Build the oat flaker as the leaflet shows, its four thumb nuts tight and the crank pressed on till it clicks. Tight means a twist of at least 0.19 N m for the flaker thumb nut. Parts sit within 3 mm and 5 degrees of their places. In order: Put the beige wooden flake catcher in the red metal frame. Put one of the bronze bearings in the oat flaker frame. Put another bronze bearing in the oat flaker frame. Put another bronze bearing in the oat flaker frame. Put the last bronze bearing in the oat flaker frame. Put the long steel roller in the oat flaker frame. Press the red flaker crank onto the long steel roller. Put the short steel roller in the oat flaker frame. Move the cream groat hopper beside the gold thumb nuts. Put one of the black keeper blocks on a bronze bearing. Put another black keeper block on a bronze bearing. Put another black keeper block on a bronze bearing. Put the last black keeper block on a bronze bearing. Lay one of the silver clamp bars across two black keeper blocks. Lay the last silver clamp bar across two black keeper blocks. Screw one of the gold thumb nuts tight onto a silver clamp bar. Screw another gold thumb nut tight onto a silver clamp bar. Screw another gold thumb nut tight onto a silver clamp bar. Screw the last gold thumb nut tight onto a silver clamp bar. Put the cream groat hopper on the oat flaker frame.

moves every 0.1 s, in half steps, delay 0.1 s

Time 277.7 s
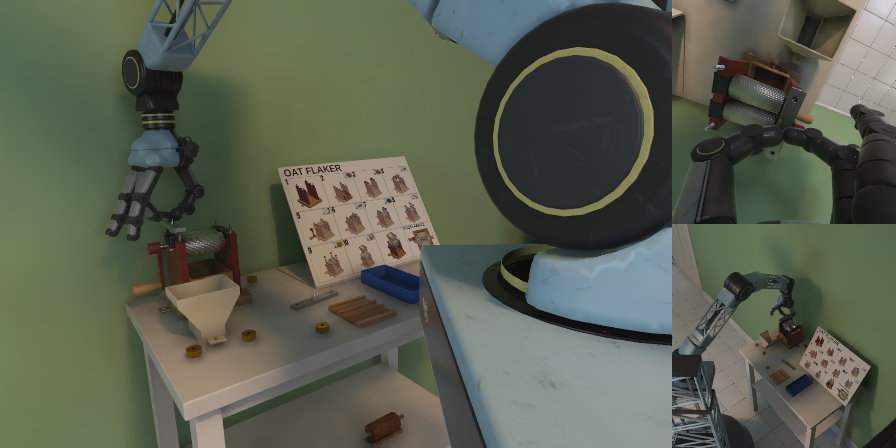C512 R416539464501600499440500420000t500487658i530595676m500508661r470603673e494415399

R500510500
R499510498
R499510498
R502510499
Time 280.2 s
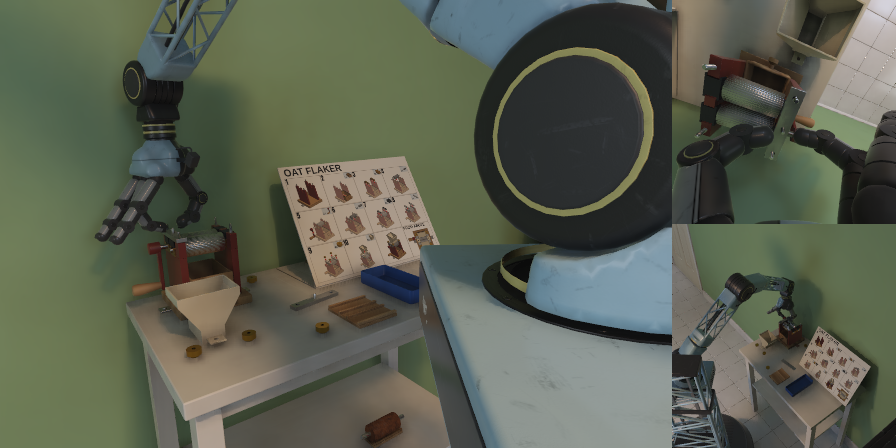C512 R417540464501600499440500420024t500475657i530623659m500522660r470621660e495416400

R524450481500510500500t500501500i500502498r500504496
R551464465500522500500t500504500m500496500r500504496
R581488449500534500500t500502500i500501499m500497499r500503497
R600510444500544500500t500500501i500502498m500500501r500504496
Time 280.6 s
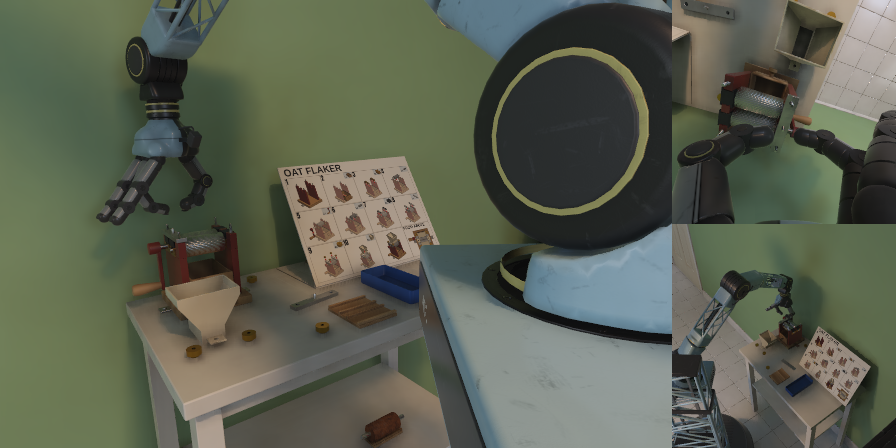C512 R427533457501600500428500431019t500477657i530622659m500520660r470620661e502405392

R603522447500550500500t500502500m500498500
R602530452499554498500t500503499i500501499m500494498r500504497
R602536460499556498500t500499500i500502498m500499500r500505496
R602542468499556498500t500499500i500503497m500500501
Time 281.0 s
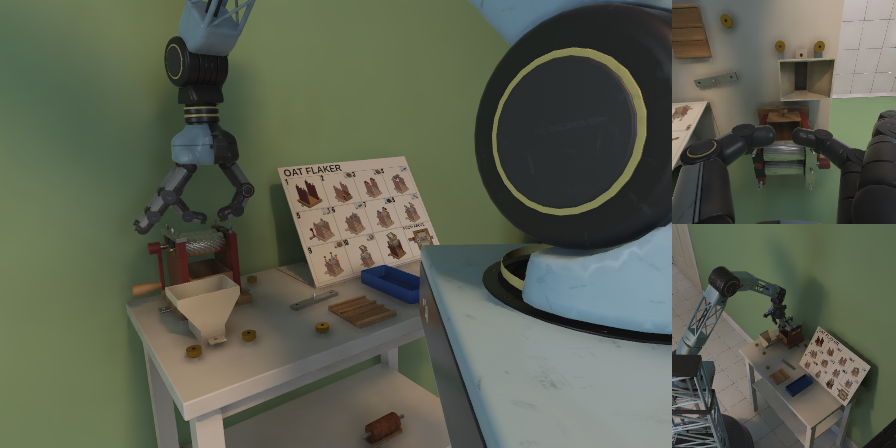C512 R450540446500600500406500466014t500479657i530621660m500516659r470622659e510395382

R604548479499554498500t500504499i500501499m500495498r500500499
R599556494500550500500t500502501i500504497m500500501r500502498
R594564509500544500500t500501500i500505496m500501500r500503497
R586568530499532498500t500500501i500504496
